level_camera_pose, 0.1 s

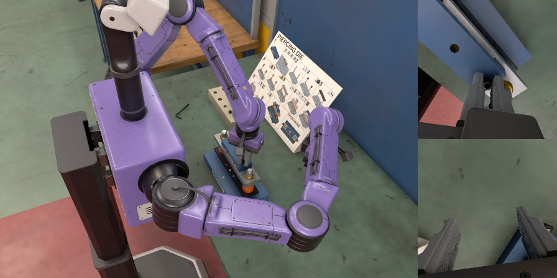R 316 924 767, 0 100 0, -53 0 -85, 72. L 107 910 799, 0 100 1, 88 0 -48, 12. Base. Camera 1077, 0 71 70, 100 1 0
R579731442500600500447500415072 L527727450500600501588500452012 B500500500

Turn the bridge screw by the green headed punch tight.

L527727450500600501534501406000
